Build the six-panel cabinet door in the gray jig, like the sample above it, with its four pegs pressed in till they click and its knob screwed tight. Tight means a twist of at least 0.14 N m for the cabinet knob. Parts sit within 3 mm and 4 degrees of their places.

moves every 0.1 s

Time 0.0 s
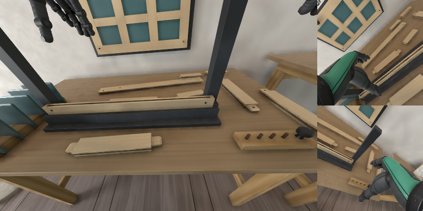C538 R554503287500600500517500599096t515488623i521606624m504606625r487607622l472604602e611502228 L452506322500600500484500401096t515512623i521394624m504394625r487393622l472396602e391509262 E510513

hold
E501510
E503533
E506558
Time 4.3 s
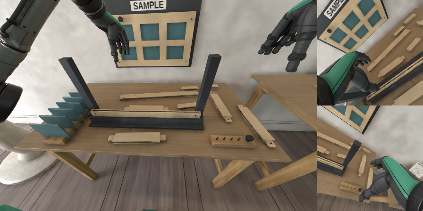C541 R575529319499600504524496597096t515488623i521606624m504606625r487607622l472604602e620526240 L465536361500600500482500402077t515499624i521407625m504406625r488407622l472405607e404536295 E512531

R529534510503502502500 L506545516500498500500t500496500i500501500m500501500l501501500
R528533509503502501500 L506545516500498500500t500485499i500509500m500506500l500502501
R521525508502502501500 L506546516501498500500t500507499i500498499m500502500
R513516505 L506546517501498500500
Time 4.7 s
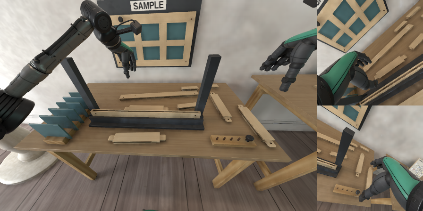C541 R586543323497600507527494596096t515488623i521606624m504606625r487607622l472604602e624533232 L468556368500600500485500401060t515487625i521413626m504410625r488409622l472407608e404544295 E512531

R506507502501500500500 L505545517500498499500t500510500
L506546516500498499500i500499500
L506546516501498500500
L506546516501498500500
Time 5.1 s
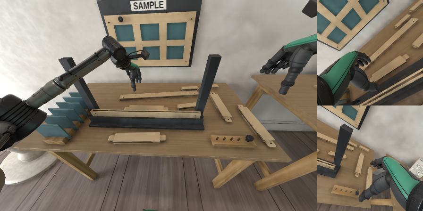C541 R588545324497600508527493596096t515488623i521606624m504606625r487607622l472604602e624534230 L470577375500600499488499401072t515497625i521410625m504410625r488409622l472408608e406552295 E512531

L506545516501498500500
L506545516500498500500
L506546517500498500500
L506545517501498500500e514513504
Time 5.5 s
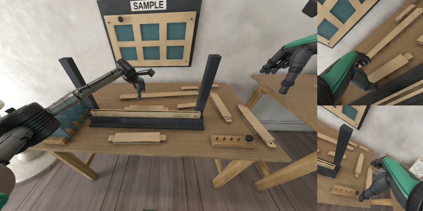C541 R588545324497600508527493596096t515488623i521606624m504606625r487607622l472604602e624534230 L473597382500600499491499400072t515497625i521410625m504410625r488409622l472408608e412559297 E512531

L506543515501498500500
L505540513501498500500
L504537509
L502532506501499500500
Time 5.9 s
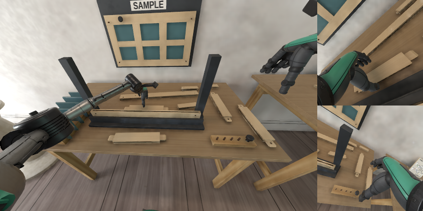C541 R588545324497600508527493596096t515488623i521606624m504606625r487607622l472604602e624534230 L475615388500600499493499400072t515497625i521410625m504410625r488409622l472408608e418565298 E512531

L501523503
L500514501
L500506500
hold
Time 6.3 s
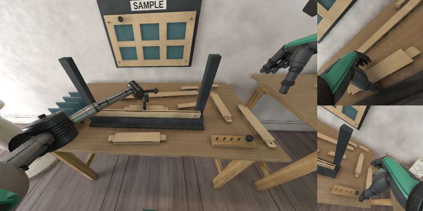C541 R588545324497600508527493596096t515488623i521606624m504606625r487607622l472604602e624534230 L476623389500600500493500400072t515497625i521410625m504410625r488409622l472408608e420568297 E512531

L500499500
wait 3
L500498500
hold
hold
